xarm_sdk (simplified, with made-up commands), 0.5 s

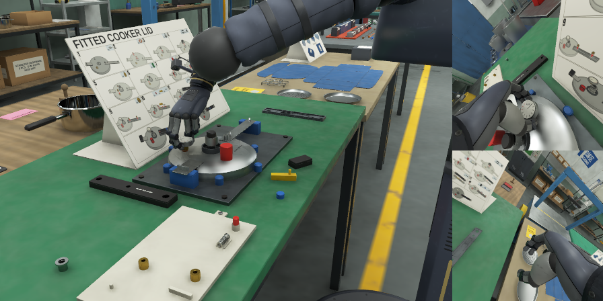R 419 -437 311, 0 0 -100, 100 0 0, 40, tips 15 19 124, 24 75 125, 6 74 125, -10 40 66, -21 39 60. L 504 280 71, 0 0 -100, 4 -100 0, 37, tips 15 -21 124, 24 -72 125, 6 -72 125, -10 -40 63, -21 -40 57. Camera -138 1005 457, 53 -75 -39, -82 -58 -1
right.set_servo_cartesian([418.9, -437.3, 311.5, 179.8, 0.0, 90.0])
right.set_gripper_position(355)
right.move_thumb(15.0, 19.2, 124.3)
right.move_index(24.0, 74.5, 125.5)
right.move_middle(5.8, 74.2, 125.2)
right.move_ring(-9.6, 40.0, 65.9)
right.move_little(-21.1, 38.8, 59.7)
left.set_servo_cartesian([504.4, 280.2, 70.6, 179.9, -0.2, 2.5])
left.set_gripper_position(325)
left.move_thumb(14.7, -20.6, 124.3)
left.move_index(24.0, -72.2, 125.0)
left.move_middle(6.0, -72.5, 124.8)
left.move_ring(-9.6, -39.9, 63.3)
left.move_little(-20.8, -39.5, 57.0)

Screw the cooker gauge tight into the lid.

right.set_servo_cartesian([418.7, -436.5, 311.8, 179.8, 0.0, 90.0])
right.set_gripper_position(360)
right.move_thumb(15.2, 18.8, 124.3)
right.move_ring(-9.7, 40.0, 65.4)
right.move_little(-20.8, 38.8, 59.7)
left.set_servo_cartesian([505.1, 280.9, 70.8, 180.0, -0.1, -38.6])
left.set_gripper_position(194)
left.move_thumb(16.5, -42.1, 118.4)
left.move_index(22.7, -61.3, 123.1)
left.move_middle(6.0, -62.6, 121.9)
left.move_ring(-9.5, -40.3, 58.0)
left.move_little(-20.9, -39.6, 54.1)
